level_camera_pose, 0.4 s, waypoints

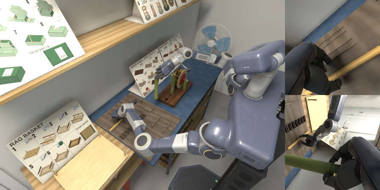R 83 654 903, -68 66 32, -43 0 -90, 13, tips 16 25 124, 16 63 126, 6 44 67, -10 42 59, -22 41 54. L -192 956 779, 0 100 0, 79 0 -61, 15, tips 15 -26 124, 15 -68 125, 6 -43 75, -10 -40 67, -21 -39 60. Base. Camera 990, -2 67 74, 100 2 0
R521663476432566532457500410013t500500500i500500500m500500500r500500500l500500500 L452739445500600500579500439015t500500500i500500500m500500500r500500500l500500500 B500500500

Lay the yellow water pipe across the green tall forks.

R521663476432566532457500410000t500506499i500494499r500500499l501500499 L452742445500600500579500439014t499500499l500500499
